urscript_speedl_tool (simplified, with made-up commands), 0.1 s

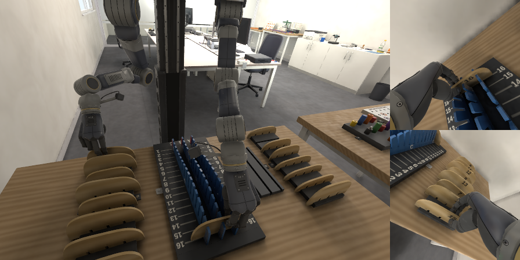R -315 462 495, 1 100 -3, 32 -3 -95, 14, tips 15 32 125, 23 61 125, 6 61 125, -10 40 66, -21 39 59. L 120 453 246, -2 100 -5, -27 4 96, 1, tips 15 -38 124, 23 -55 125, 6 -54 125, -10 -43 55, -22 -42 51. Base. Camera 517, 4 58 82, 100 -6 0

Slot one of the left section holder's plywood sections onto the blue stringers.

right: speedl(in_tool([0.000, 0.000, 0.000, 0.00, 0.00, 0.00]), a=5)
right: rq_move(216)
right: set_thumb([0.000, 0.000, 0.000])
right: set_index([0.000, 0.000, 0.000])
right: set_middle([0.000, 0.000, 0.000])
right: set_ring([0.000, 0.000, 0.000])
right: set_little([0.000, 0.000, 0.000])
left: speedl(in_tool([0.001, 0.000, 0.005, 0.00, 0.00, 0.00]), a=5)
left: rq_move(255)
left: set_thumb([0.000, 0.000, 0.000])
left: set_index([0.000, 0.000, 0.000])
left: set_middle([0.000, 0.000, 0.000])
left: set_ring([0.000, 0.000, 0.000])
left: set_little([0.000, 0.000, 0.000])
set_base([0.000, 0.000, 0.00])
